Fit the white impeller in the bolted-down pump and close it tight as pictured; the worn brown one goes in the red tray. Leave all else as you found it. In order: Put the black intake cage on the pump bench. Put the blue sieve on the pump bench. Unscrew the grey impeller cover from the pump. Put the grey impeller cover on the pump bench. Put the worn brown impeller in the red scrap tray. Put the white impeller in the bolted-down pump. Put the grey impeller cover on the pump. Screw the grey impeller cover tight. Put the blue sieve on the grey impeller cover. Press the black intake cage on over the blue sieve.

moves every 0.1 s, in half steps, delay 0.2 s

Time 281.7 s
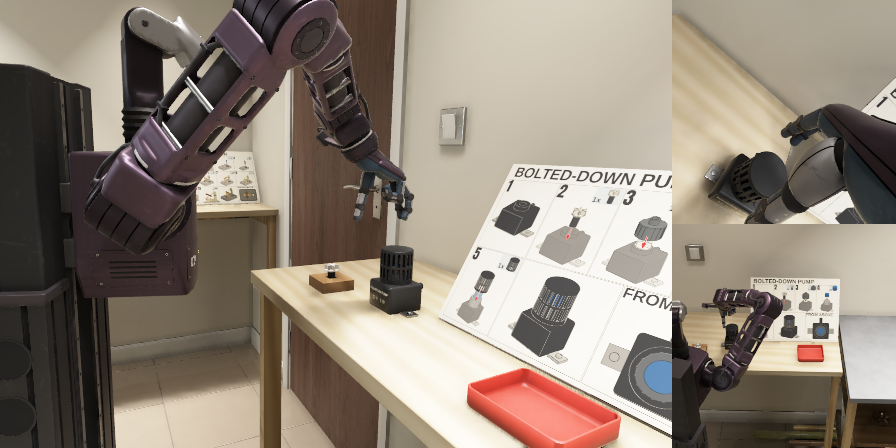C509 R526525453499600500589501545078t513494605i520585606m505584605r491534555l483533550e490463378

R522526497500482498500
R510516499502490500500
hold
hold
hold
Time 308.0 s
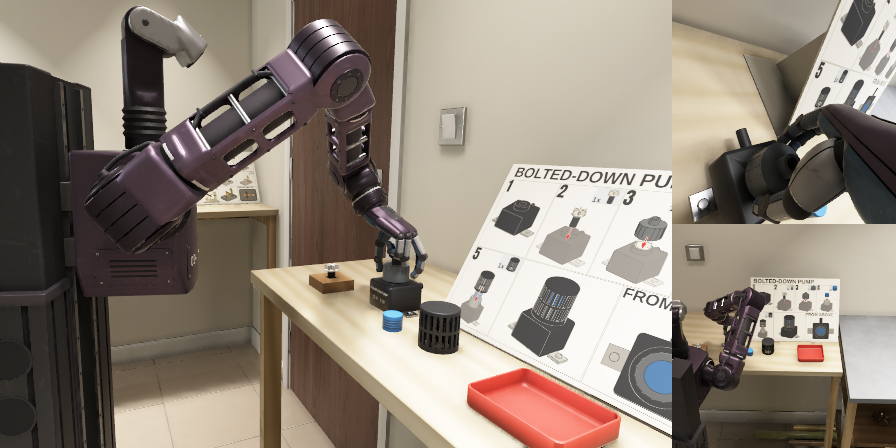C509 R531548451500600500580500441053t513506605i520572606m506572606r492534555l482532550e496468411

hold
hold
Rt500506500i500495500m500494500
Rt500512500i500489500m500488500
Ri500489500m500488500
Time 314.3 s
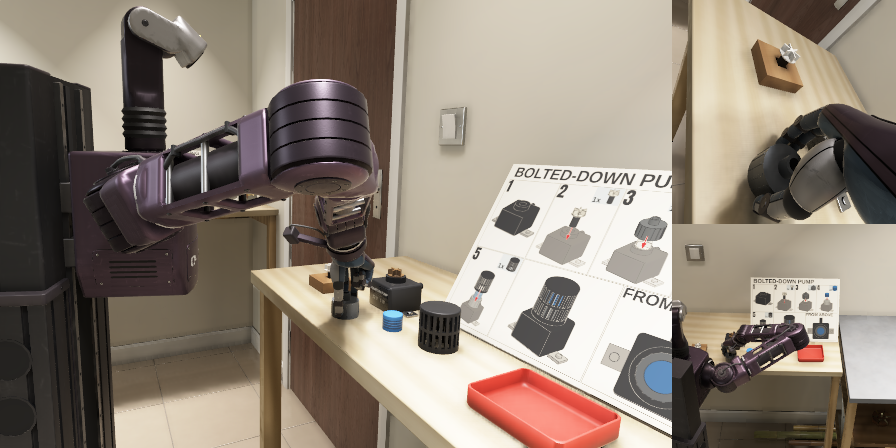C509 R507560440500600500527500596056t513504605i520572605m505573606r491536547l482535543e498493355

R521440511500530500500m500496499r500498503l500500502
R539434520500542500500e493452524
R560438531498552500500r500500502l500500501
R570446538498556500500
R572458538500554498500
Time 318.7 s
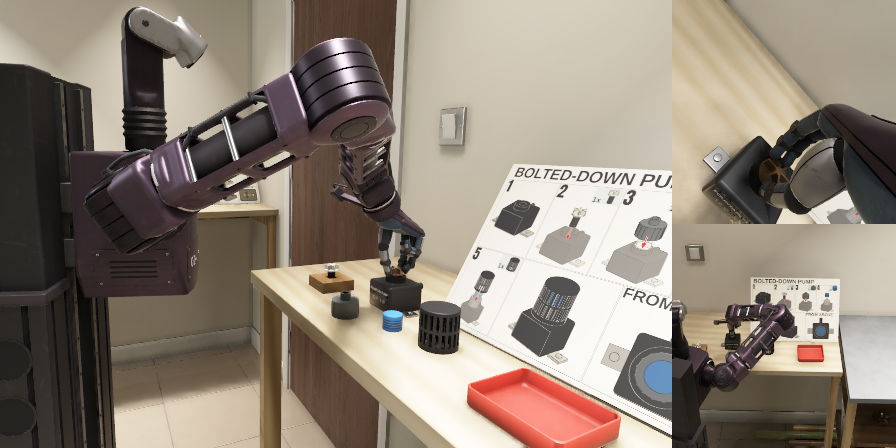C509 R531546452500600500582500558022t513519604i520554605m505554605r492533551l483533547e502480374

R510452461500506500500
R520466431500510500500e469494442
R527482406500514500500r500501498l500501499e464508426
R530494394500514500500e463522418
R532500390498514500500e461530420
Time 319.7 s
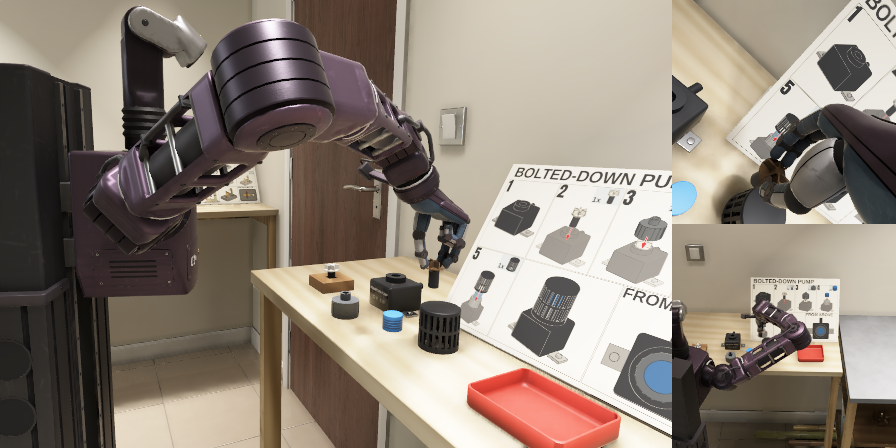C509 R542536414500600500590500543022t513519604i520553605m505554605r492534548l482534544e486487345

R532512390498516500500
R530512392498514500500
R530514392498514500500
R530516398498514498500
R529516406500514498500
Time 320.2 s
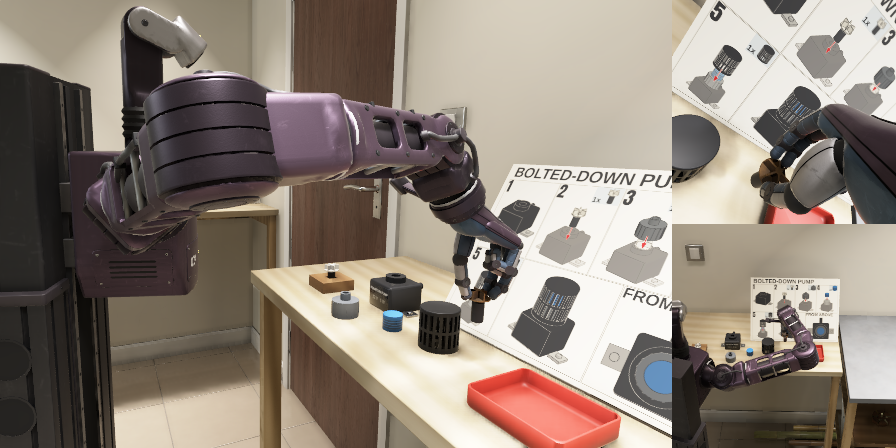C509 R551539386499600500595501531022t513519604i520553605m505554605r492534548l482534544e477498334

R523516419500512500500
R518516435500510500500
R513518455
R508518471498504498500
R503512486
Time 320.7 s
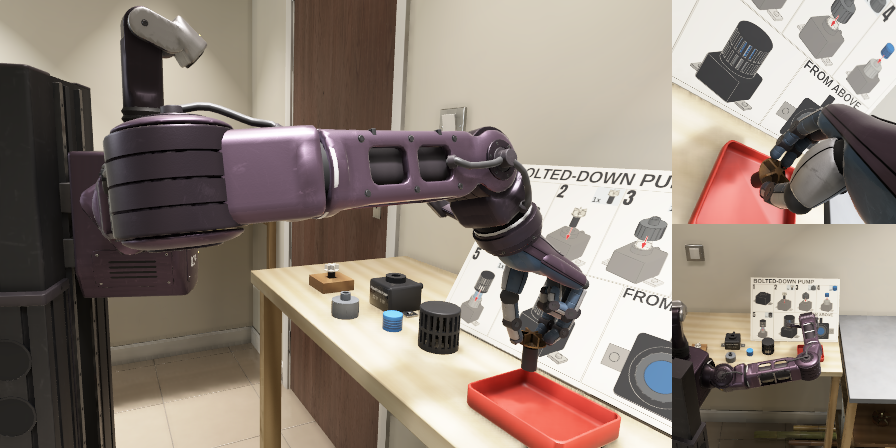C509 R557544365499600501598500521022t513519604i520553605m505554605r492534548l482534544e474504331

R500504496
hold
hold
hold
R498506502
R498516502
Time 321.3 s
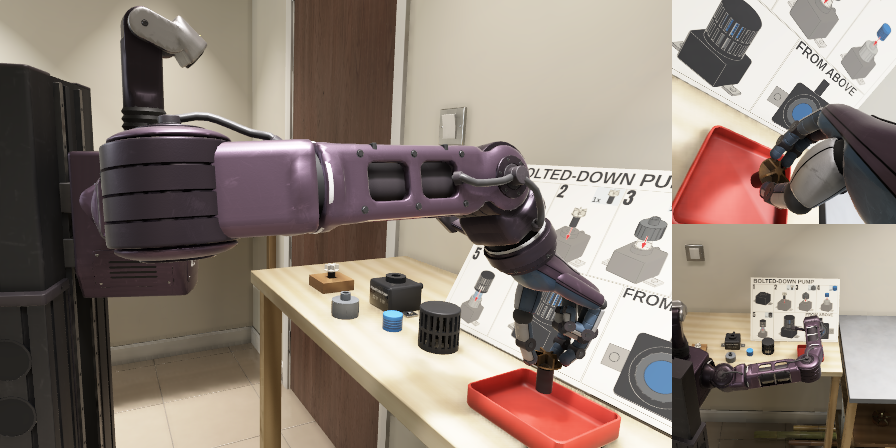C509 R558546362500600500598500520022t513519604i520554605m505554605r492534548l482534544e474504331

R498526502
R500530502
R500528502
R498524502
R498516502
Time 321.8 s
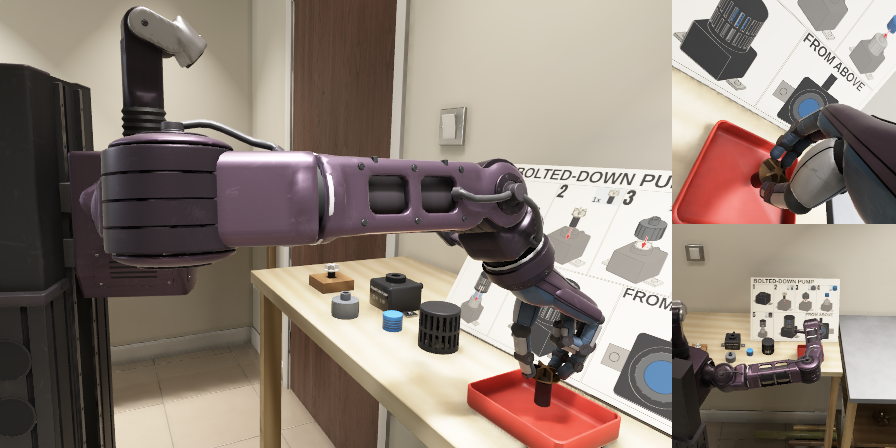C509 R558552362500600500598500520022t513519604i520553605m505554605r492534548l482534544e474506330

R498508502
R498502502
hold
hold
Rt500512497i499494498m500495498r500501500l500501500
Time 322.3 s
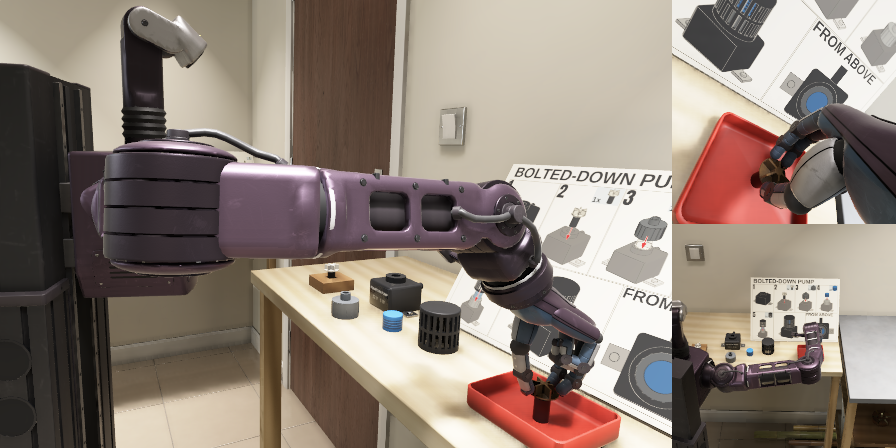C509 R558555362500600500598500520022t513519604i520554605m505554605r492534548l482534544e474507330

Rt500504499i500498499m500498499
R498500502500498500500t500499500i500501500m500501500r500499500l500499500
R500498502i500501500r500499500l500499500
R500488500t500497500i500503500m500503500
R498476504t500496500i500506500m500506500
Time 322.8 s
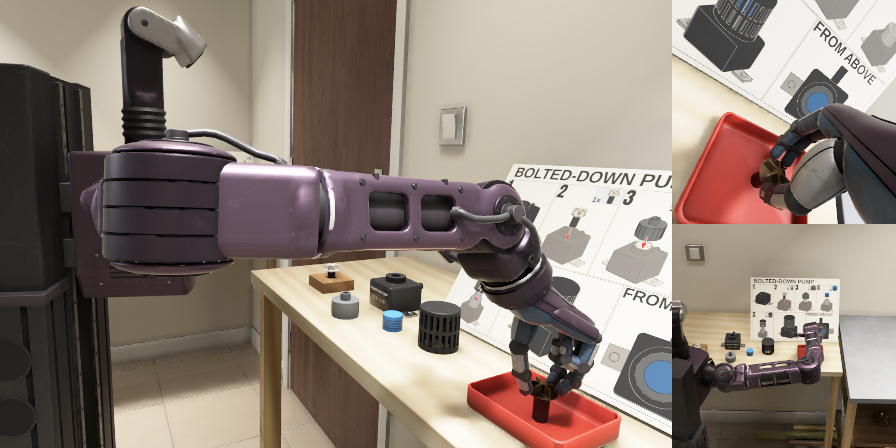C509 R558555362500600500598500521025t513518604i521555605m505555605r492534548l482534544e474507330

R489470523500498500500t500491500i500512500m500512500r500500502l500500501
R479470545500494500500t500496500m500509500r500500504l501499504
R468476568500492500500i499506500l500500503
R461480582500490500500l500500502e502484504
R456484597500488500500r500500502l500500501
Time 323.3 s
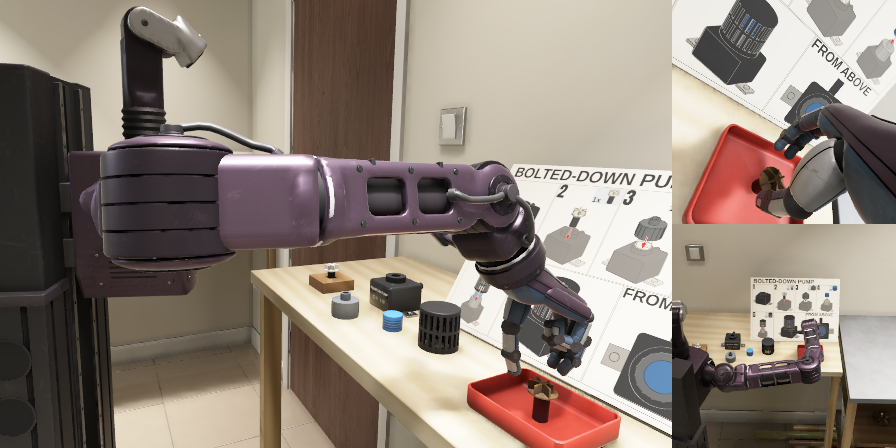C509 R556549368500600500597500524043t513511604i521566605m506567605r492534551l482533546e474505330

R454486605500486500500l500500501
R452490607500486502500r500500502l500500501
R450492607500488502500r500500503l500500503
R450492607500488502500e534470530
R450492607500486500500e536462536
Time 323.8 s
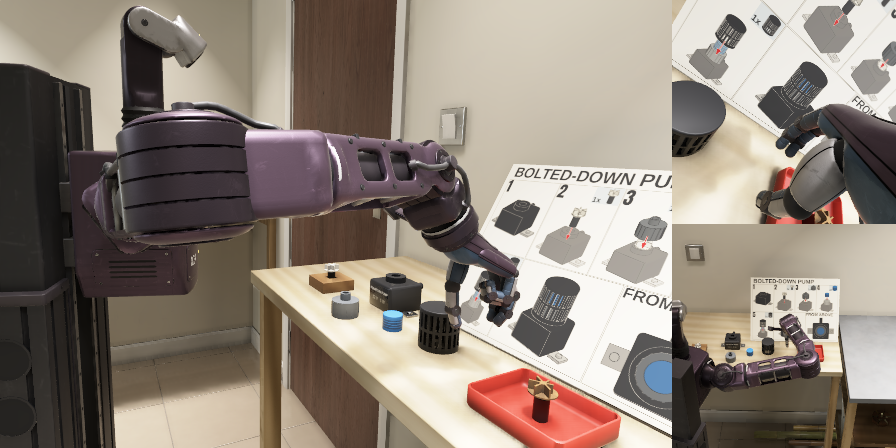C509 R544546392500600500594500533043t513512604i520567605m506567605r492534554l482533548e479500334

R450494609500486500500
R450494609502486500500
R450496607502486502500
R450496607502486500500
R450496607500488500500e549462577
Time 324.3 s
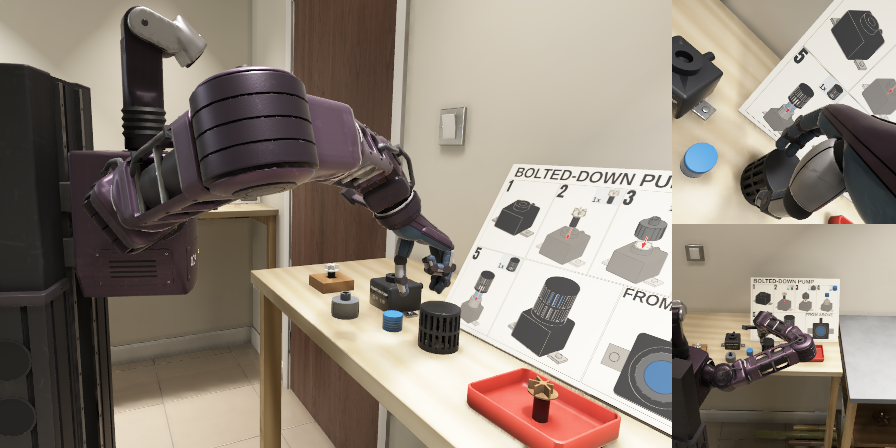C509 R532544419500600500590500544043t513512604i520567605m506567605r492534556l482533550e490491346

R450496607500488500500e545462586
R450498607500486500500e541466592
R450500607502486500500e538474596
R450498607502486500500e534478602
R450500607500486502500e528482607
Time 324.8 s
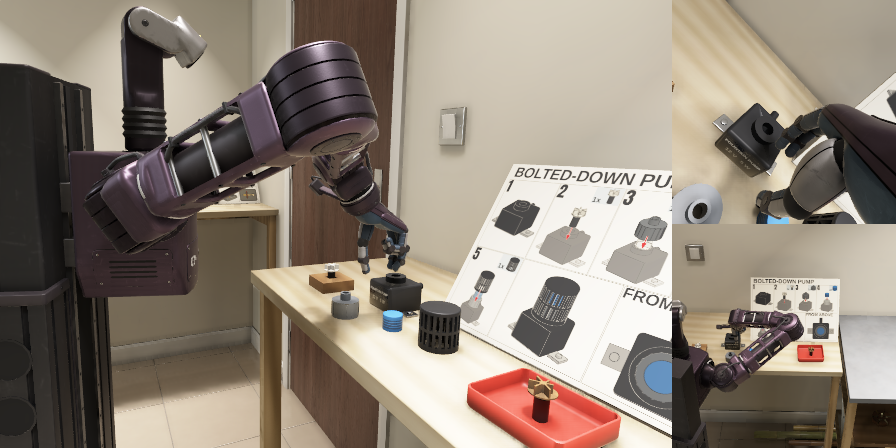C509 R519544445500600499584500554043t513512604i520567605m506567605r492534556l482533550e501483369

R452502605500488502500e522486607
R454502599502488500500e514490601
R459504587502490500500
R466506572500490500500
R473508556500492500500
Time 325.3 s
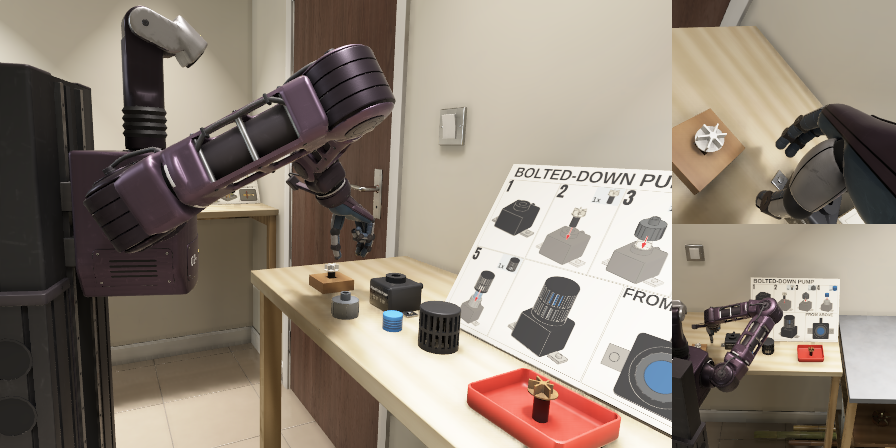C509 R508544470500600500578500563043t513512604i520567605m506567605r492534556l482533550e505479394

R480508541
R489506523502498500500
hold
hold
hold
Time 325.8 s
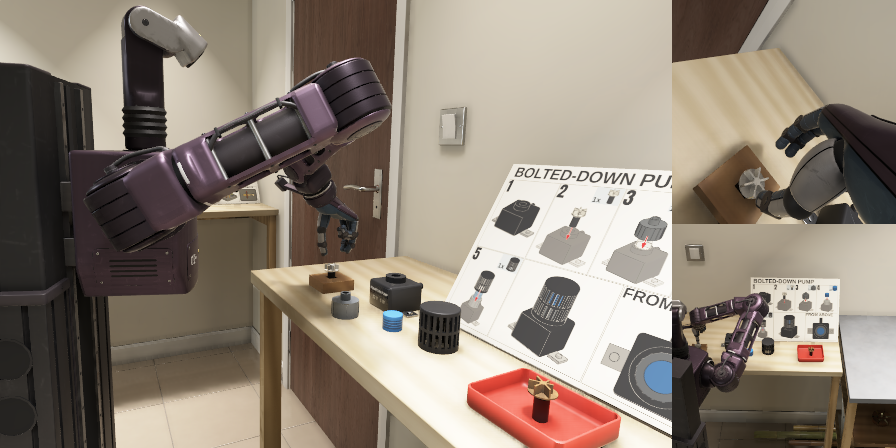C509 R503546481500600500575501566043t513512604i520567605m506567605r492534556l482533550e506480404

hold
R496506500
R494514498
R494524496
R496530498t500505500i500495500m500496500
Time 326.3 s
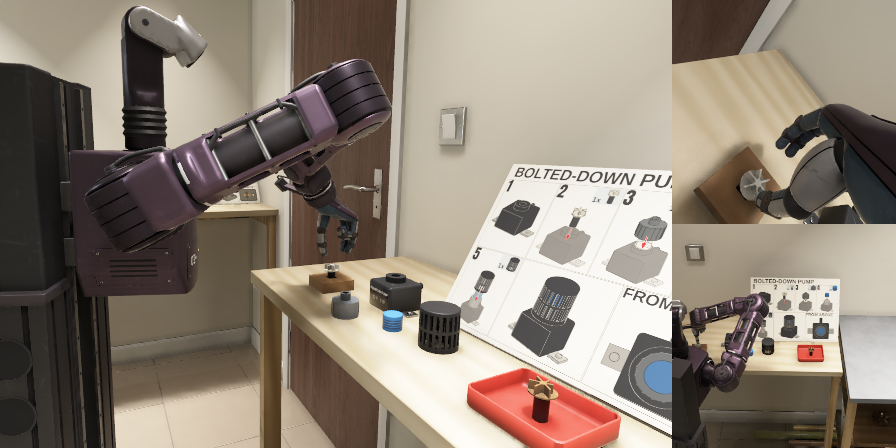C509 R502547481500600500575500566043t513512604i520567605m506567605r492534556l482533550e506481404

R496530498
R496526500t500501500i501500500m500500501
R498518500t500505500i500498500m500498500r500500499l501500499
R498512502t500499500i500499500m499500500r499500500l501500500e498500506
Rt500505499i500496499m500496499r500500499l500500499e496496504
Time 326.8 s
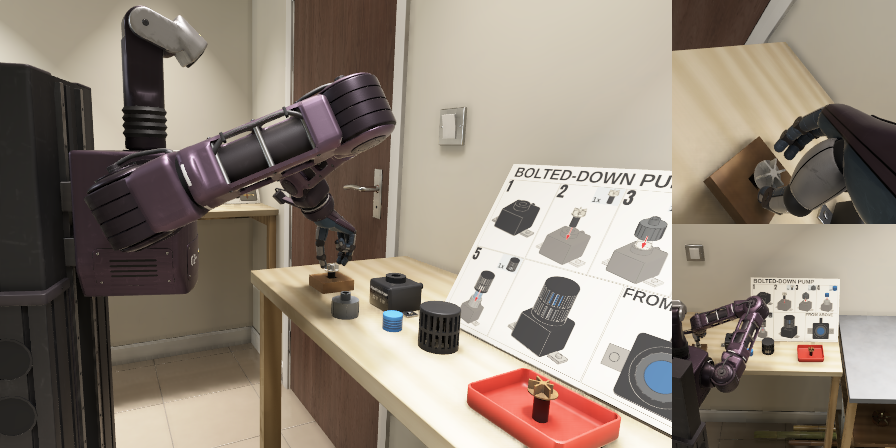C509 R502553480500600500575500566037t513515604i520564605m506565605r492534556l482533550e508485405

Rt500499500i500500501m500499500r499500500l500500501
R500498500t500506500i500498500m500497500r500500499l500500499
Rt500502500i500496500m500496500r500500501l500500501
Rt500509500i500494499m500490500
Rt500503500i500495500m500496500
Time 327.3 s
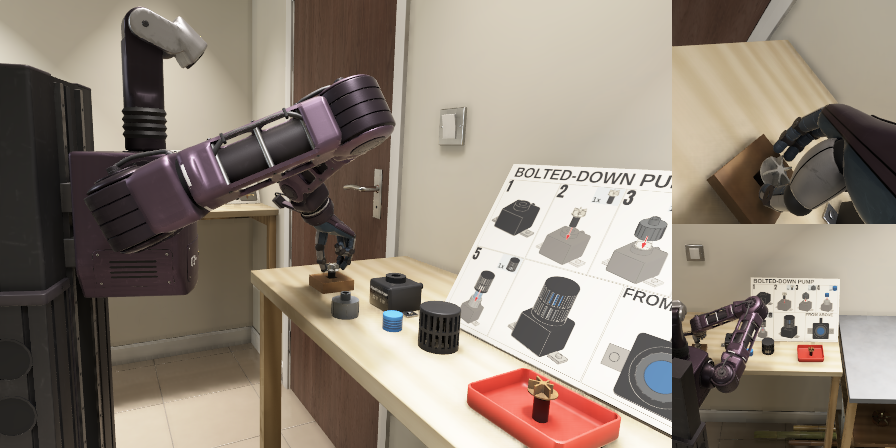C509 R502554480500600500575500566029t513519604i520561605m505561605r491533555l482533550e508485405

Rt500499500i500501500m500501500
Rt500505499i499498500m500499499r500500499l500500499
Rt501512497i499495499m500495498r500500497l501500498
Rt502516495i499492498m500492497
R498494500t501510498i500495499m500495499r500500497l501500498
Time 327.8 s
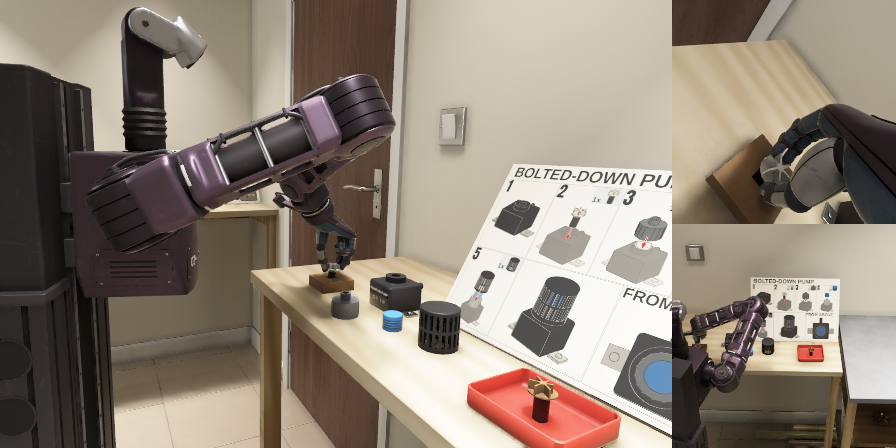C509 R502554480500600500575500566024t513521604i520558605m505558605r492534555l482533550e508485405

R500488500t501510498i499494499m500494499l501500498
R508478494r500500498
R517472485500502498500r500500498l500500498
R528466472500504498500
R538464460500506500500t500511497r500500498l500500498
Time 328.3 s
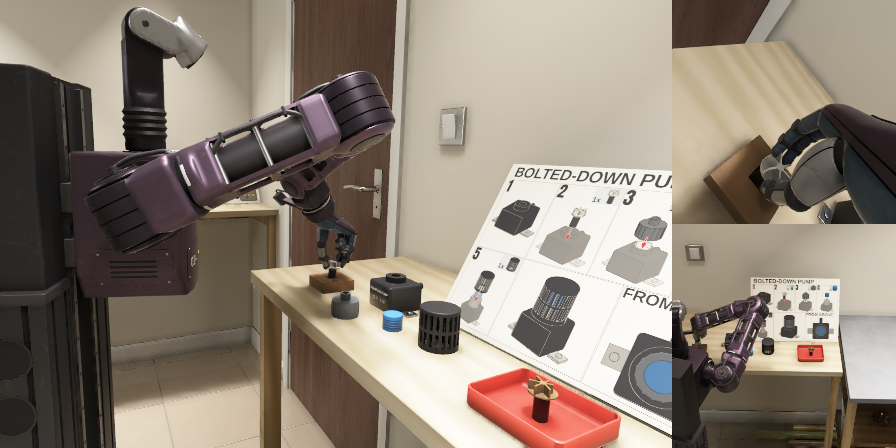C509 R503551479500600500575500566023t513521604i520557605m505557605r492533552l483533547e507483402

R549460449500506500500
R559460440500506500500r500501498l500501498
R564464436498506500500e485492423
R564470434498506500500t501512497e484496427
R561476440500506500500t501514496i499494498m500493497r500501499l500501499e484502437
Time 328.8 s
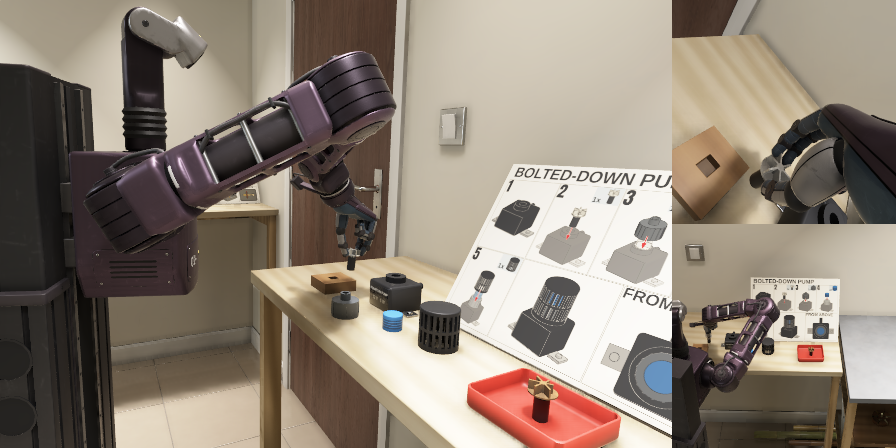C509 R515542467500600500578500562023t513521604i520557606m505556605r492534549l482533544e505480385

R553482447500506500500t501515496i499493498
R544492457t501516496i499492498m499492497
R532500468498504498500r499501499
R521508481
R510510491
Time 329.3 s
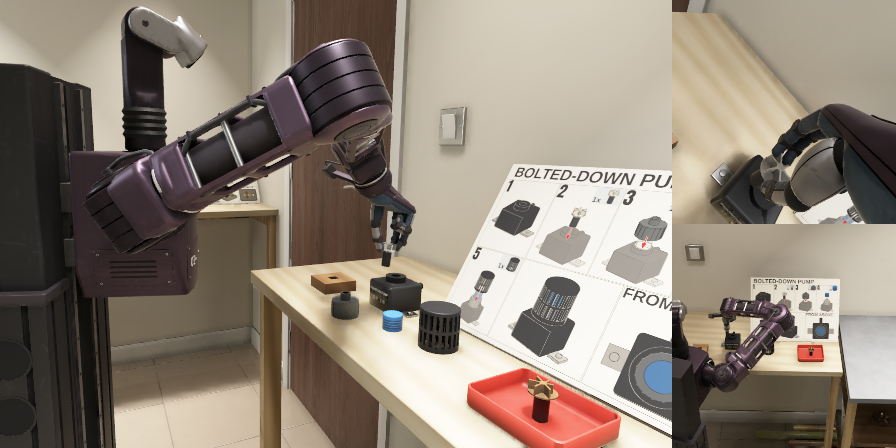C509 R529538454500600500581500559022t513522604i520557605m505556605r492535548l482535543e502482373

R502506498500502500500
hold
hold
hold
R496500500504500494500
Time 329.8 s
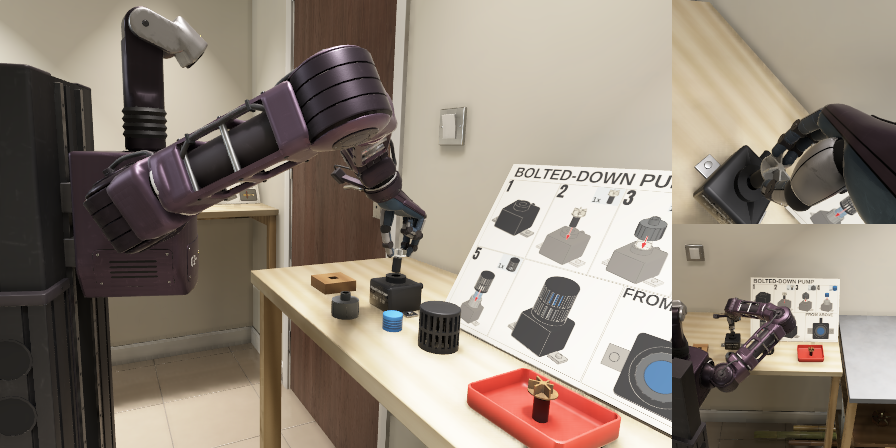C509 R531539452500600500582500557022t513522604i520557605m504556605r491536547l482535543e502483372

R494500498505500490500
R492502498507500488500
R492502498507500488500
R494506500506500492500
R496510500
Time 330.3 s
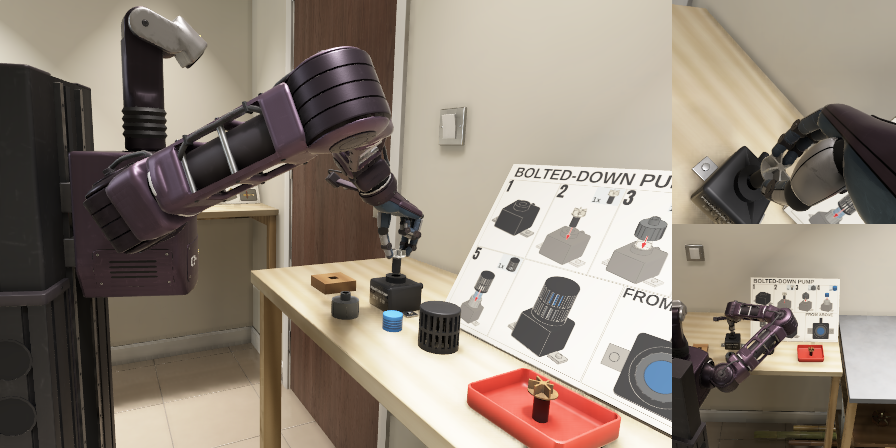C509 R530540451508600504582491557022t513522604i520557605m504556605r491536547l482535543e502485369

R498512502
R498512502
R498510502
R498510502
R498512502
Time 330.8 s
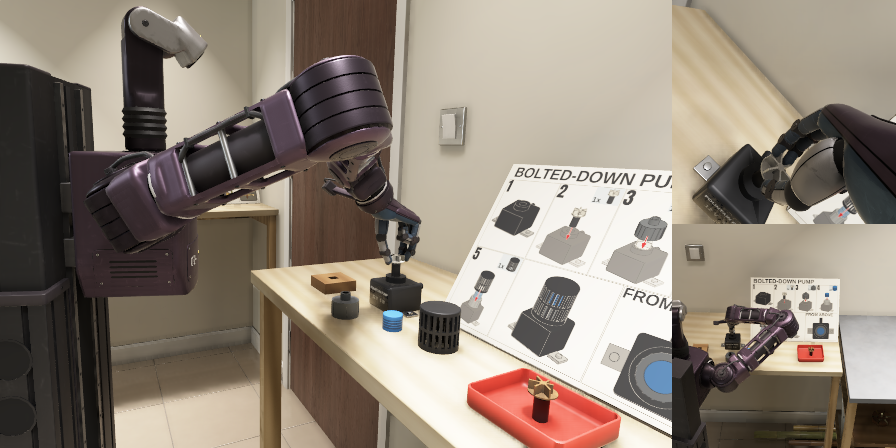C509 R530542451509599506581489557022t513522604i520557605m504556605r491536547l482535543e503486369

R498512502
R498512502
R498512502
R498512502
R498510502
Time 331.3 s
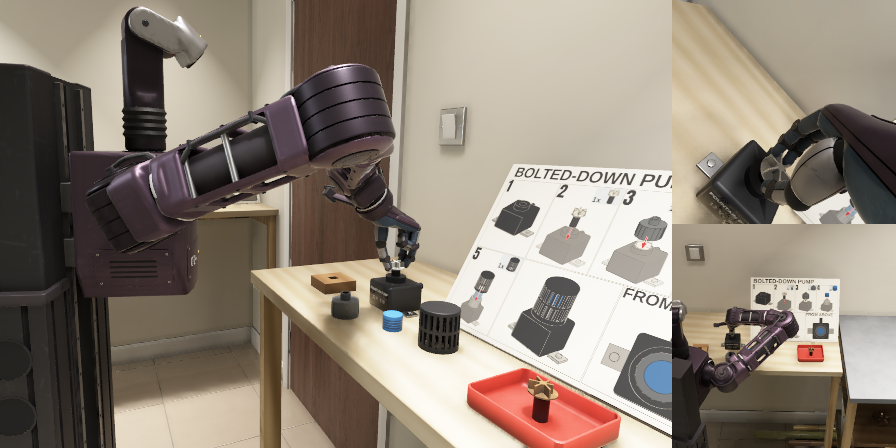C509 R530546451509599506581489557022t513522604i520557605m504556605r491536547l482535543e504488369

R498510500e500500500
R498510500
R498506502
Rt500515496r500501500
hold
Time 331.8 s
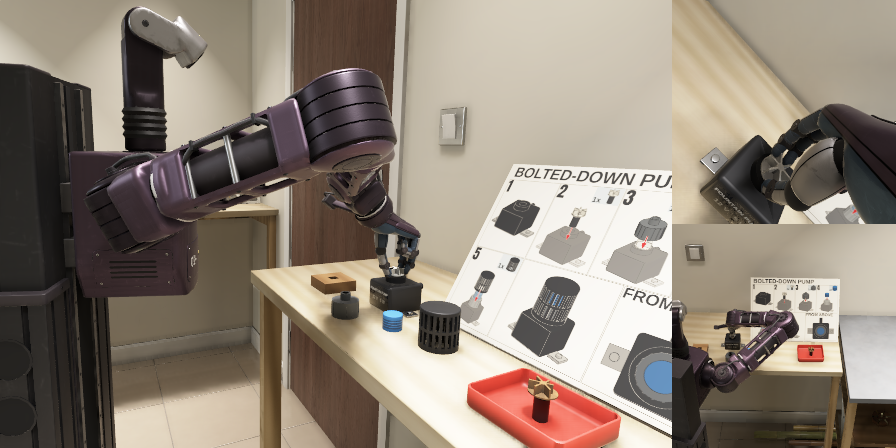C509 R530548451509599506581489557022t512522604i520557605m504556605r491536547l482535543e504489370

hold
R500502502500498500500t500508498i500496499m500496499
R500500502t501500500i500501500m500499500r500499500
R500500502500498498500t500498500i500502500m500502500
R500500502498498500500t500496500i500504500m500504500
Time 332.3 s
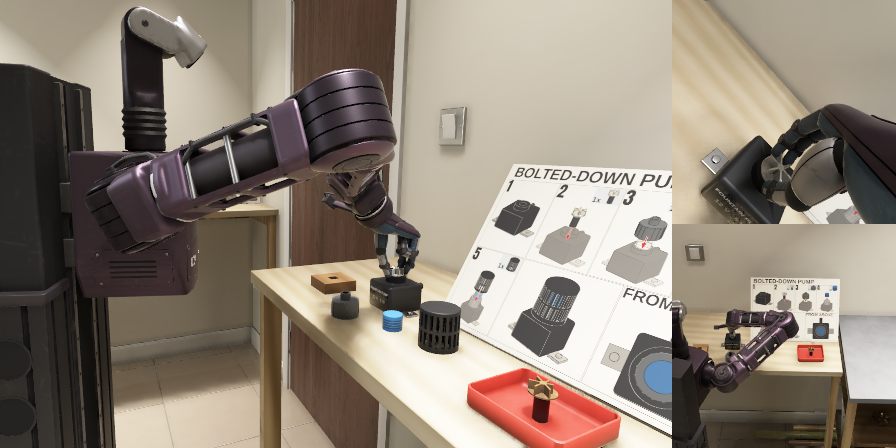C509 R530548451509599506581490558023t512521604i520557605m504557606r491536547l482535543e504489370

R502498502495500510500t500491500i500509500m500509500r500500501l500500501
R504492504489500519500t500497500i500502500m500502500r500499503l500498502
R504482506491498515500t501488500i500511500m500511500l500499504
R498476504496494506500t501487500i500513500m501513500r500498503
R484472495500486500500r500499504l501500502
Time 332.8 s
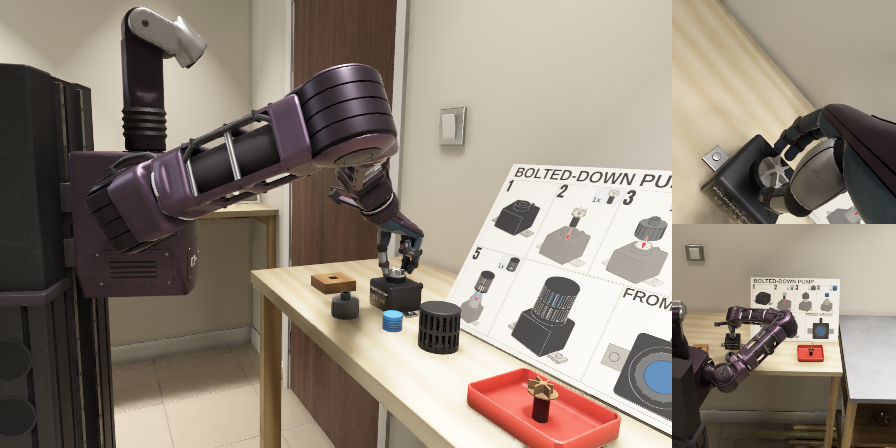C509 R531547452500600500581499559038t512514604i520565606m504564606r491534550l482533545e504487372

R469472486500476500500t500494500l500500501
R451482479500464500500r500501503l500500501
R438494474500454500500r500500502l500500501e475504447
R430508470500450500500l500500501
R430518468500450500500r500500501l500500501
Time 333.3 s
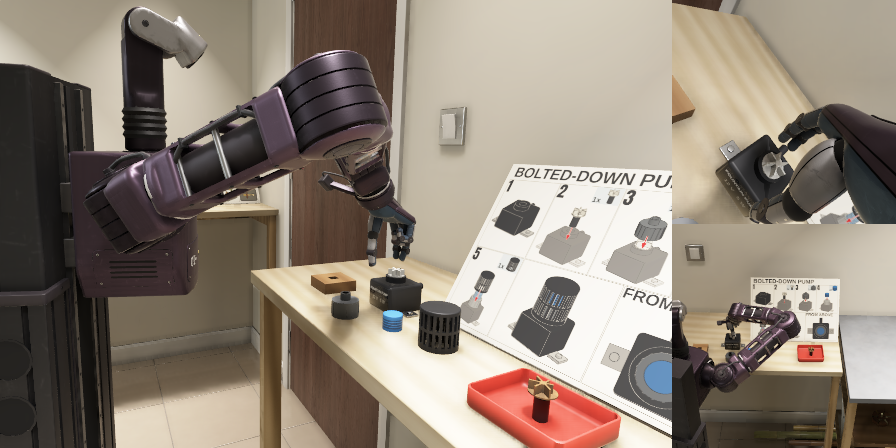C509 R522542447500600500564500576062t513502604i520577606m505576606r492534554l481533548e500486363

R438528472500454502500
R451532479500460502500l501500501
R469532488498470500500
R484528495498480500500
R492518500500488500500
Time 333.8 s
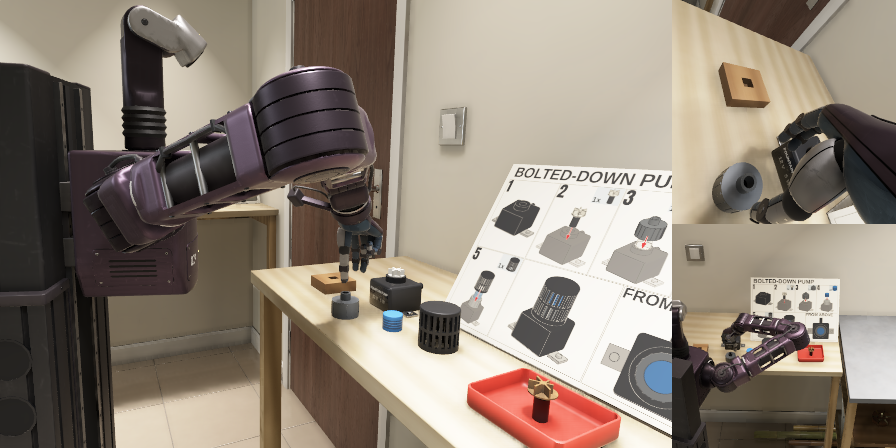C509 R509548441500600500533500594062t513502605i520577606m505576606r492534555l482533549e496492353

Rl500499501
hold
hold
R498508500
R498520500498500502500t500505500i500496500m500495500
R498530500
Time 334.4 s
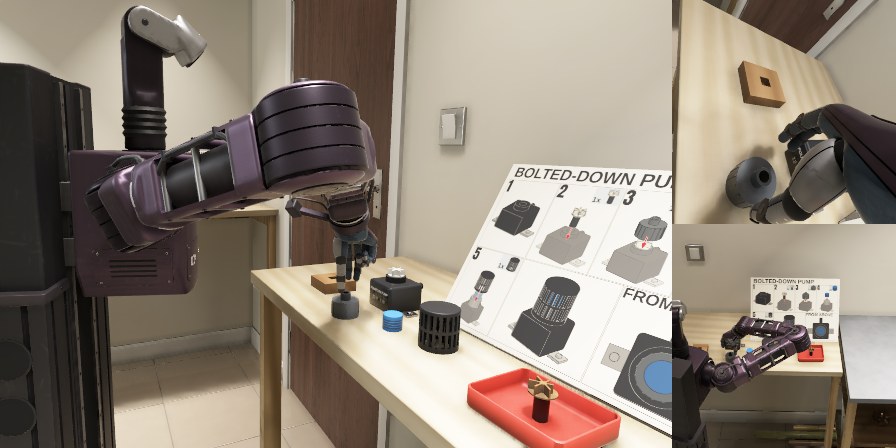C509 R508550441500600500528499596062t513502605i520577606m505576606r492534555l482532550e496494353

R498536500i500496500
R498534502t500502500i500499500e506514502
R498530502t500510500i500496500m500495499r500500499l500501499e506512504
R498522502t500504500i500499500m500498499r500500499e504508502
R498514502t500510499i500495500m500494499r500500498l500501498
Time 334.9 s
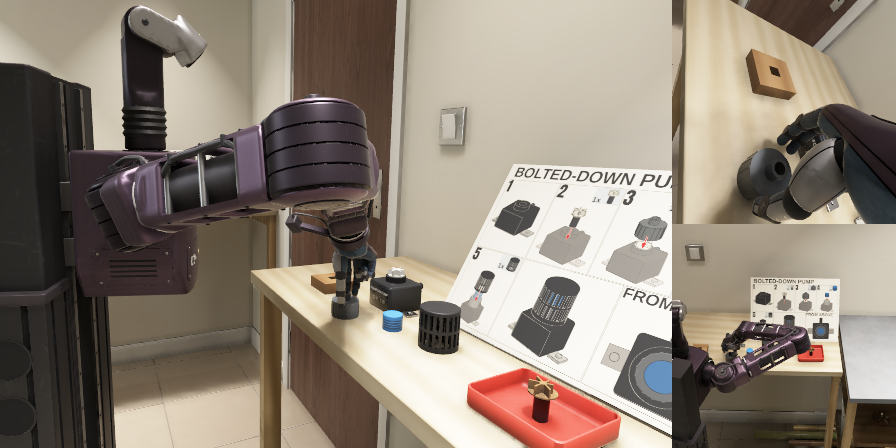C509 R508558440499600500528500596052t513507605i520573606m505571606r492534555l482532550e498498354

Rt501516497i499490499m500491498r500500497l501500498
Rt502521496i499488499m500488498l501500498
R500492500500496500500r500500498l501500498
R500480502500488500500t501521495i499488498m500487497r500500498l500500498
R506466504500476498500r500500498l500500498
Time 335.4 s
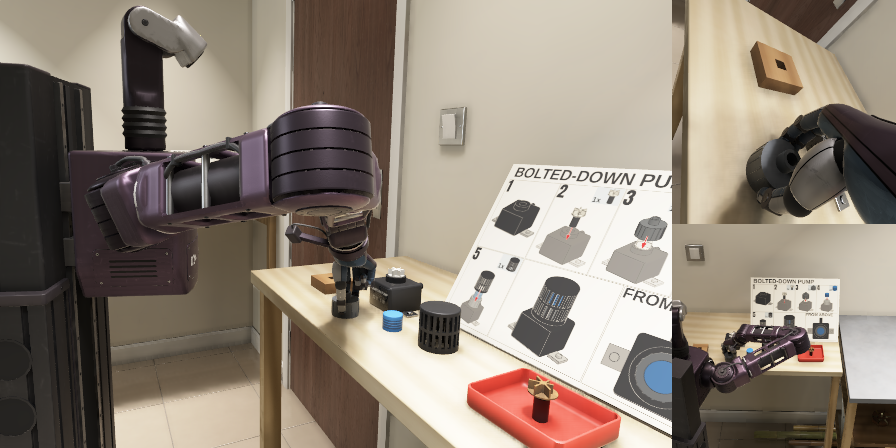C509 R508561440499600500527500596040t513515604i520567605m505566605r492534552l482533547e498499354

R512454507500464498500t501522495r500500498l500500498
R525440515500452500500t501519496i499491499m499490498r500500498
R537432522500440500500t501517496i499493499m499491498r500501498l500501498
R554432531500430500500t501519496i499492499m500490498
R566438538500424500500t501521495i499490499m500489498r500501499
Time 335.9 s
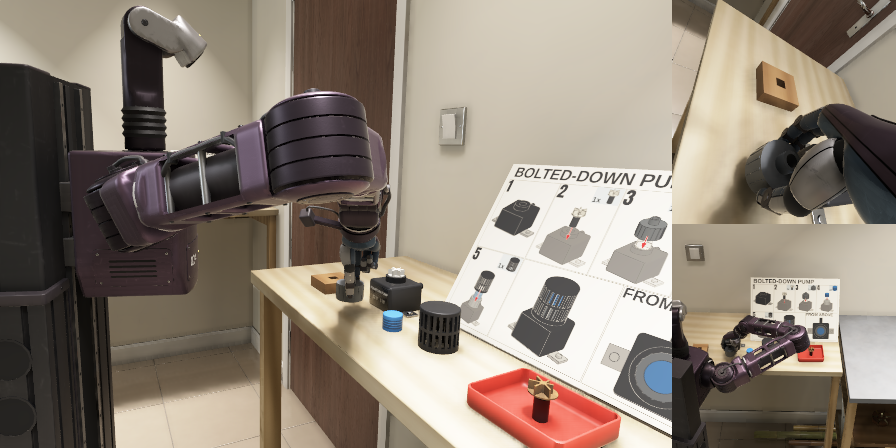C509 R512550442500600500500500600039t513514604i520567605m505566605r492534549l482534544e500496356

R570456540500428502500t501522495r500501499l500501499
R566478538500434502500m500488497e544514602
R550508527500448500500e531510584
R529526518500462498500e517506559
R512530507500480498500r499501499e508506528
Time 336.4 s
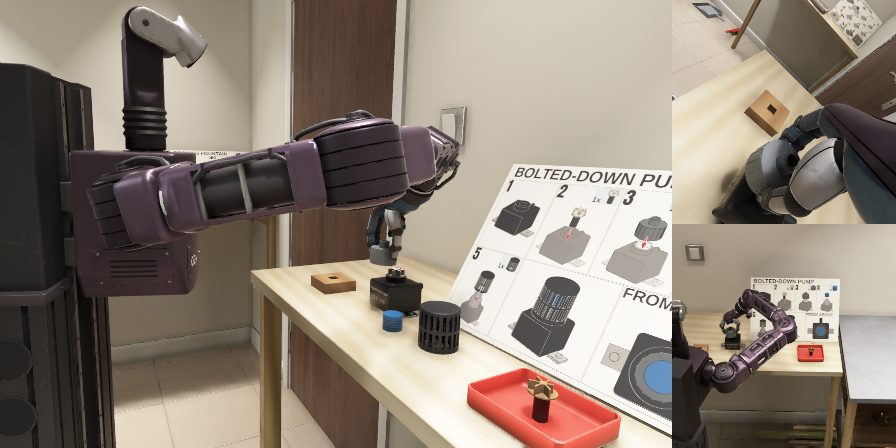C509 R528539450499600500444499583039t513514604i520567605m505566605r492535547l482535543e511500378

R504522502500492498500
Rt500519496i500491499m500490498
R500512500t500521495i500490498m500489497
Rt500522495i499489498m500488497
R500510502
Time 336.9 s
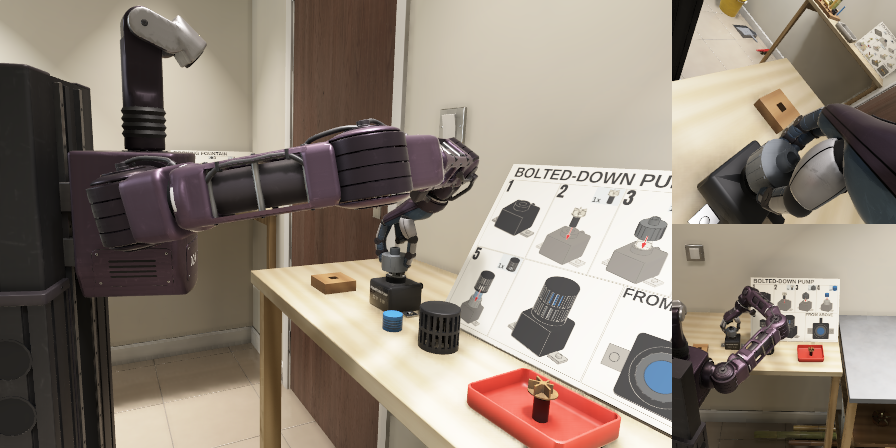C509 R530543452500600500433500574039t513515604i520567605m505566605r491536547l482535543e512501382

Rt501521495
R500506500
R502500500
R502496498
R504498498
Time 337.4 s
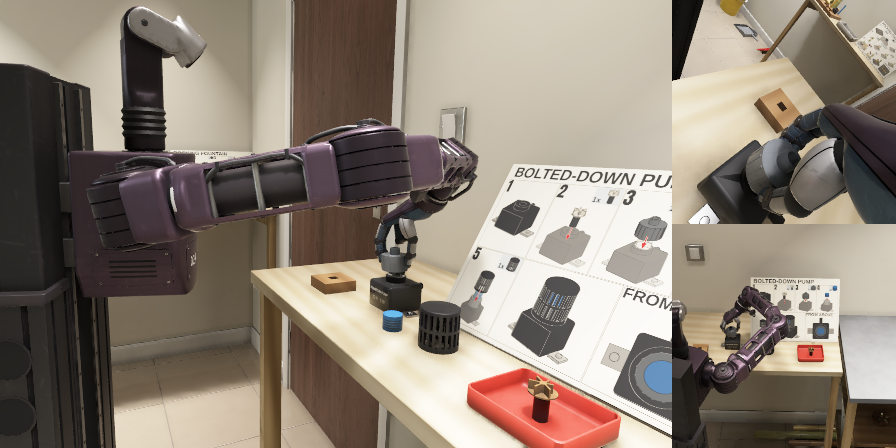C509 R530543452500600500433500574039t512515604i520567605m505566605r491536547l482535543e512501382

R502500498t501515498i499493500m500491498
R498506500
R498508502t501515497i499493499
Rt501516497
hold
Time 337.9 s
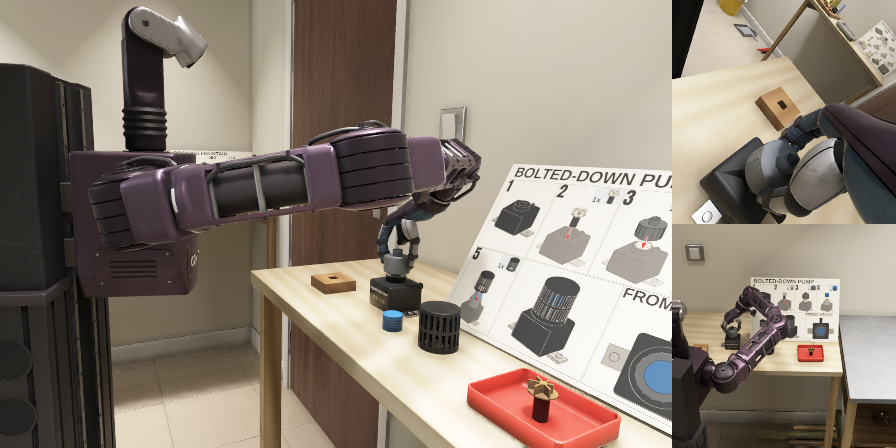C509 R531544451500600500433500574040t512514605i520567606m505566605r491536547l482535543e512501382

hold
R496500502
R496502502
R496504502
R496504502
R496506502
